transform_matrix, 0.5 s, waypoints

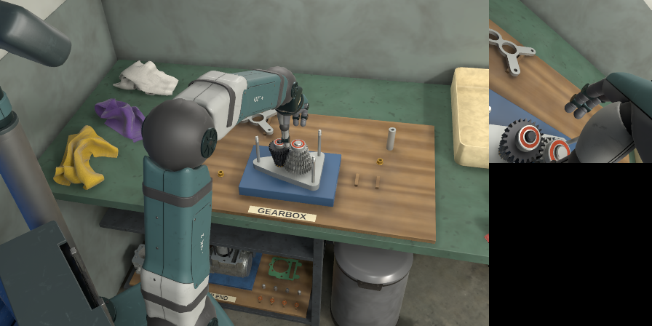R 514 287 153, 2 -1 -100, 85 53 1, 71, tips 15 4 124, 23 88 126, 6 91 125. Base. Camera -69 -478 930, 37 64 -67, 83 -55 -7
matrix: -0.531 0.847 0.019 0.514 0.847 0.531 -0.008 0.287 -0.017 0.012 -1.000 0.153; gripper: 0.071; thumb: 0.015 0.004 0.124; index: 0.023 0.088 0.126; middle: 0.006 0.091 0.125
base: 0.000 0.000 0.000

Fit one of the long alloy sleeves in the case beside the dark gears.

matrix: -0.766 0.634 0.112 0.497 0.631 0.773 -0.062 0.402 -0.126 0.023 -0.992 0.144; gripper: 0.043; thumb: 0.015 0.017 0.124; index: 0.023 0.074 0.126; middle: 0.006 0.075 0.125
